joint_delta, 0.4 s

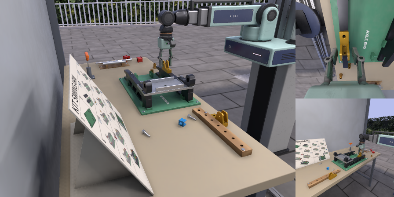R joints 6 90 28 28 0 -90 -96, 565 -54 908, 0 0 -100, 100 0 0, 42. Torso joints 641. Base. Camera 1010 989 1237, -28 -86 -43, -95 32 -3

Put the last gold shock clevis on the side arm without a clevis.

R475558500500500442522500 B500500500
